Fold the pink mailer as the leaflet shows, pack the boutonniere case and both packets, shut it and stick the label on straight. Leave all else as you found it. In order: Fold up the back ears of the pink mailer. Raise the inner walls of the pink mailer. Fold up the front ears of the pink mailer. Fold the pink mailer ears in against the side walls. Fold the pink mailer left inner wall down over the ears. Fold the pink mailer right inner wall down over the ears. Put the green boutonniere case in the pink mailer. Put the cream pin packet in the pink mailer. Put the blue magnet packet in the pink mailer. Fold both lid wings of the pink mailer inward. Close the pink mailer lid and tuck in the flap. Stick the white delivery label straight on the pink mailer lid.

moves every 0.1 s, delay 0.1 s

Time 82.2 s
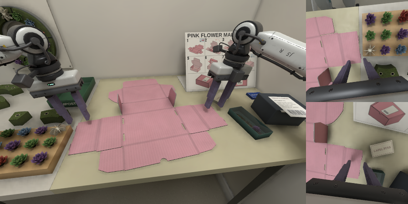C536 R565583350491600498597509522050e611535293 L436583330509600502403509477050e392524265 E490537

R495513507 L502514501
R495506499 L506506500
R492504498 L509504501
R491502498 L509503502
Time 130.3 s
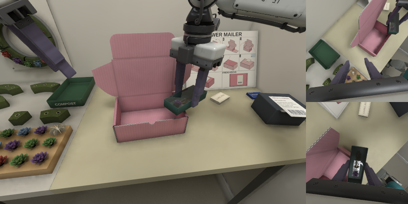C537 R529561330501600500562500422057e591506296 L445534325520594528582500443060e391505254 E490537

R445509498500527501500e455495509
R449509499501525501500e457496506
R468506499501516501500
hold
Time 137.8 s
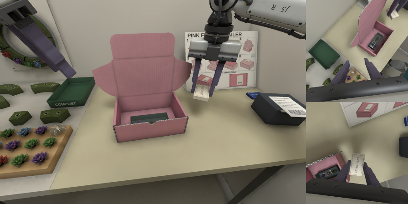C536 R544563344501600500594499467048e598511295 L445534325520594528582500443060e391505254 E490537

R451505488500484501500
R451505489500484500500
R451505489500484500500
R451505488500484501500
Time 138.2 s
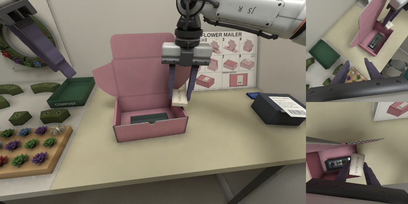C537 R522565338501600500600499491048e585510300 L445534325520594528582500443060e391506254 E490537

R451505488500484501500e464498506
R455504489500485500500
R472502493500491500500
R491501498500497501500
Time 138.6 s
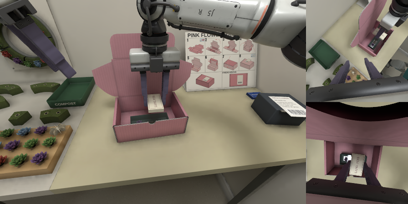C536 R502567332501600500599499515048e569509303 L445534325520594528582500443060e391505254 E490537

hold
hold
R500522500
R500542500
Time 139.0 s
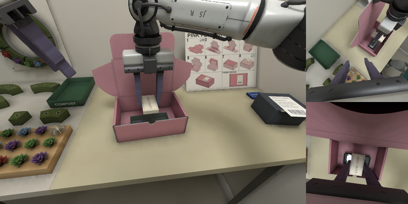C537 R499567332500600500598500517048e568509303 L445534325520594528582500443060e391505254 E490537

R501538501
R500520500500500500511
R500508500
hold
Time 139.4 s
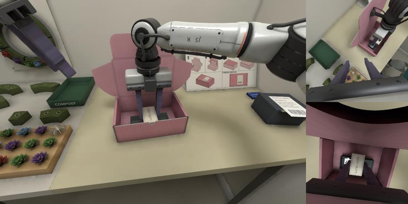C537 R499581332500600499599500517048e569516305 L445534325520594528582500443060e391505254 E490537

R500500500
hold
hold
R500497500
R500483500
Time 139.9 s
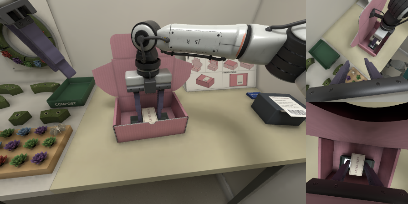C536 R499581332500600500599500517059e569516305 L445534325520594528582500443060e391505254 E490537

R500468500
R500461500
R504463500501501500500e498481493
R523474503501507498500e513483492
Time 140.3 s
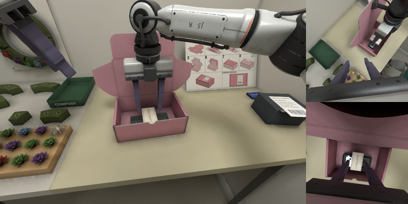C536 R499570332500600500599500517059e568511304 L445534325520594528582500443060e391505254 E490537

R544485506501514495500
R555491508501518494500
R556491508502518494500
R555491507502518494500
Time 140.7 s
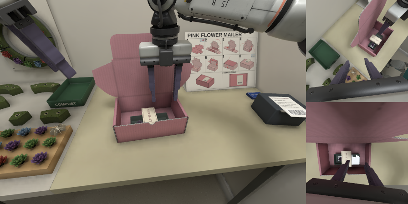C536 R512562334505600501600495503059e577506300 L445534325520594528582500443060e391506254 E490537

R554491507502518494500e529494487
R555491508503518494500e527488483
R555490507503517494500e526489482
R555490507503517495500e523490482
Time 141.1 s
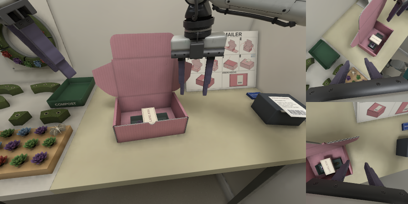C537 R539558338514599502595487472059e591503294 L445534325520594528582500443060e391506254 E490537

R554491509504518494500e520490482
R553493513505518494500e516495487
R551494517505517494500e512500492
R550497522505517494500e508503496
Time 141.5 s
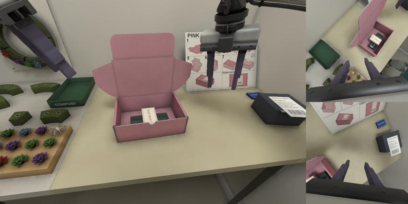C536 R563554342523597503583483447059e600500288 L445534325520594528582500443060e391506254 E490537

R550498525506517494500e505504499
R549500527506516495500e502504502
R548501527506516495500
R546508526507516494500
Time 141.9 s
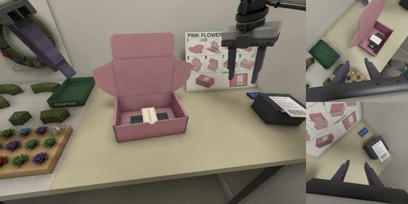C536 R585553353531595504565482426059e603502287 L445534325520594528582500443060e391506254 E490537

R544517525508516494500
R542523525509516494500
R541527525509516495500
R540529525509515495500
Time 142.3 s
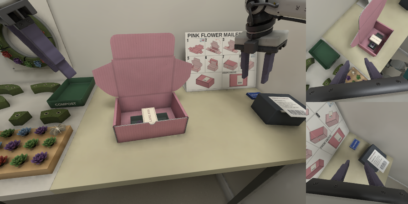C536 R602558362538592505546486412059e603506290 L445534325520594528582500443060e391506254 E490537

R540530525509515495500
R540529525509515495500
R536527523508514495500e486528518
R522517515505509496500e489521511
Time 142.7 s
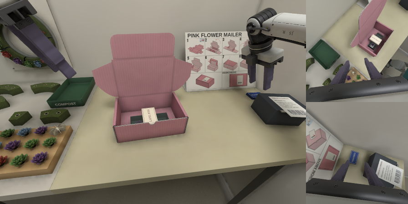C536 R623572374547588506520496402059e600515296 L445534325520594528582500443060e390506254 E490537

hold
R499500502
hold
hold
